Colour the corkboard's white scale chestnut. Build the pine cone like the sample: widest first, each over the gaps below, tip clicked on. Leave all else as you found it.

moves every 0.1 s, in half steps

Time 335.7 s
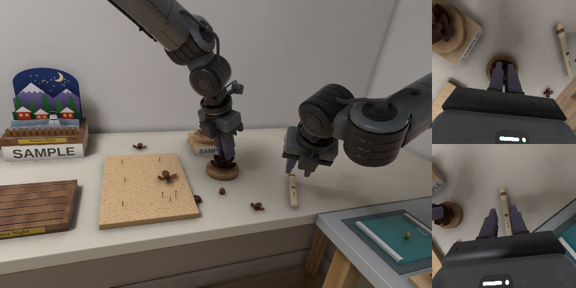C524 R554572389511581558598501480030e618493360 L514576406527593526570500429013e446471346

hold
hold
L500498500
L500486500
L498472500
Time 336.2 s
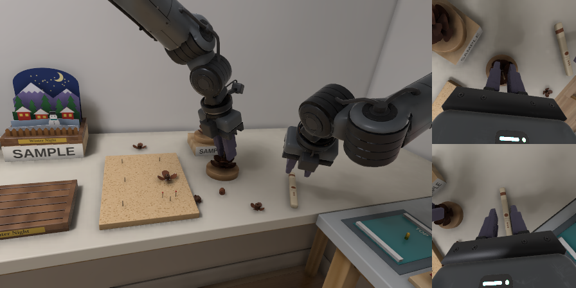C524 R554572389511581558598501480030e618493360 L515575405527593526570500429019e445471347

L498448500
L494432498500496500503
L467448485500486500500
L437480465500476500500
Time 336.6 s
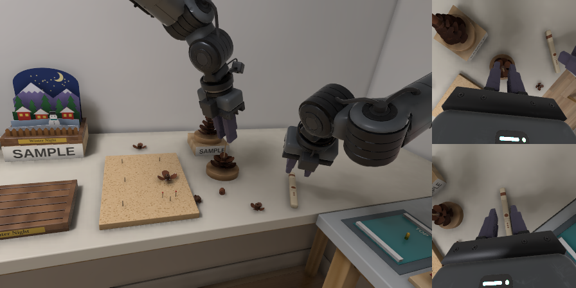C524 R554572389511581558598501480030e618493360 L512563404525593528573500432021e437466345

L416508453500470500500
L410524451500468500500
L410532451500466500500
L414532451500468500500
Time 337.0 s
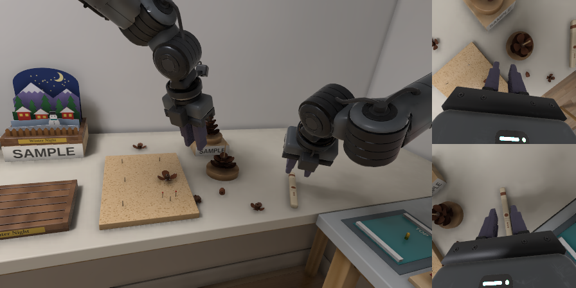C524 R554572389511581557598501480030e618493360 L495566395519593532586500449022e424467331

L431528460500474500500
L452526474500482500500
L475526488
L490522497500498500500
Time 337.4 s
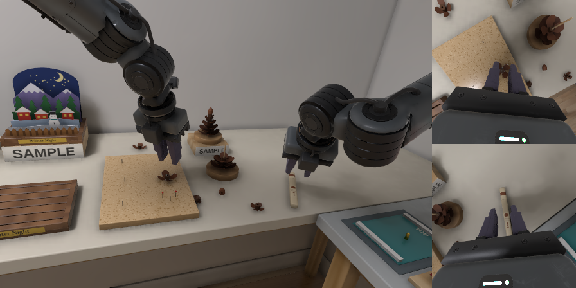C524 R554572389511581557598501480030e618493360 L481573387513593535593500464022e419467323

L500514500
hold
hold
hold
hold
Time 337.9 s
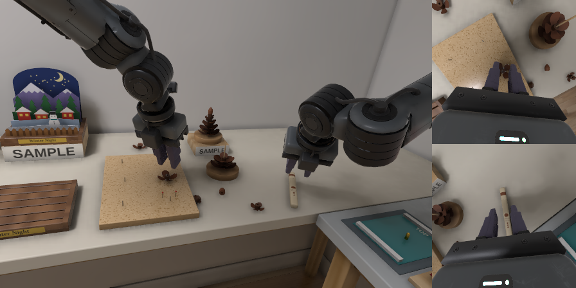C524 R554572389511581558598501480030e618493360 L481574387513593535593500465022e420468323

L502510500
L502520500
L502526498
L500526500
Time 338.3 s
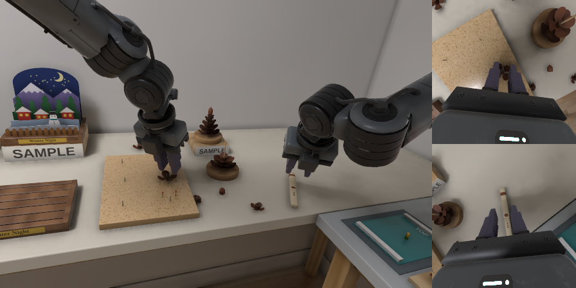C524 R554572389511581558598501480030e618493360 L481579387513593535593500465022e422470323

L500522500
L502516500
L500508500
hold
L498502500500500500487
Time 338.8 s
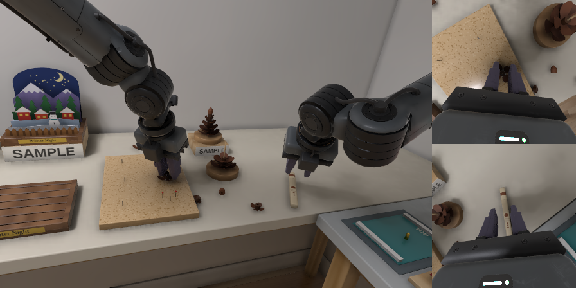C524 R554572389511581558598501480030e618493360 L482581387513593535593500464022e423471324

hold
hold
hold
hold
hold
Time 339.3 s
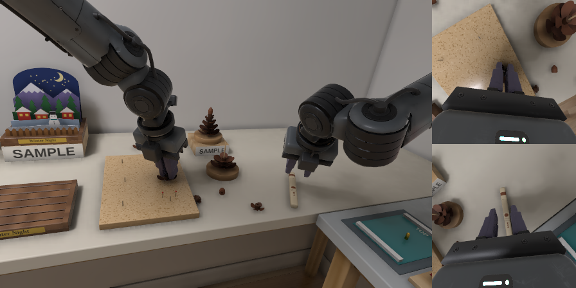C524 R554572389511581558598501480030e618493360 L481581387513593535593500464011e423471324

L502492500
L502480500
L504468502500498500500
L510462505500496500500
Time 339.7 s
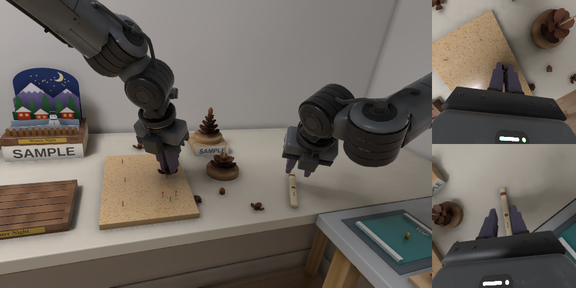C524 R554572389511581557598501480030e618493360 L482576387513593535594500465011e422470323

L529462514500492500500
L550464524500484500500
L570462532500478500500
L579462536500474500500
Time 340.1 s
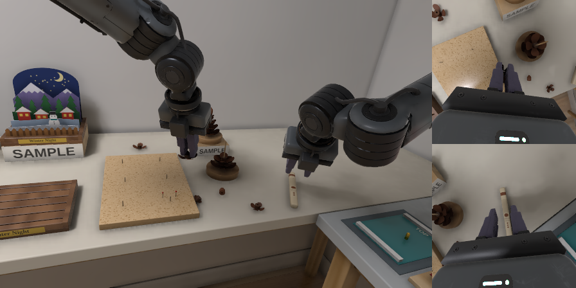C524 R554572389511581558598501480030e618493360 L494568393508593537598500478011e426471327

L581462539500472500500
L579462536500474500500
L568466530500478500500
L552476524500482500500
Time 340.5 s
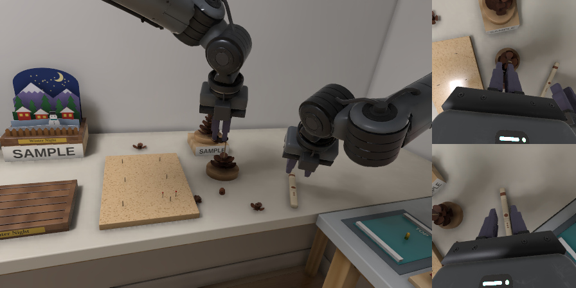C524 R554572389511581558598501480030e618493360 L509560400502593538600500496011e440477335

L531494515500490500500
L513506507500496500500
hold
L500504500
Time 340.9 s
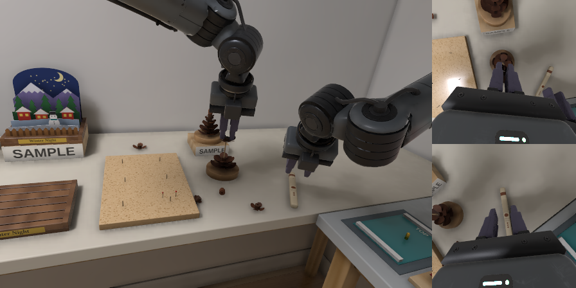C524 R554572389511581558598501480030e618493360 L512561402500593538600500500011e445479337

hold
hold
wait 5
L500500504500494500500
L499500510500488500500
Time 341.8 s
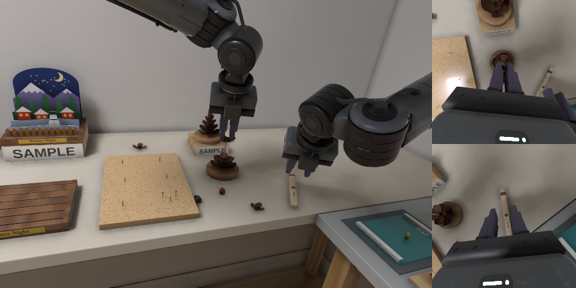C524 R554572389511581557598501480030e618493360 L512561402500593538600500500011e445479337

L499502514500484500500
L499502516502482500500
L499504516502482500500
L499502512500486500500
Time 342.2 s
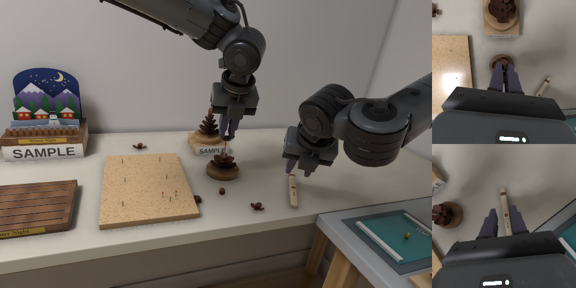C524 R554572389511581558598501480030e618493360 L512562405495592538599500514011e449481337

L499502508500492500500
L500504502
L498508500
L498508500
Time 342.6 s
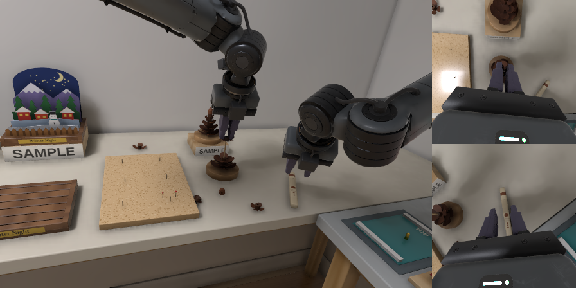C524 R554572389511581558598501480030e618493360 L512563406494592538598500518011e450481338

L500508500
L500506500
hold
hold
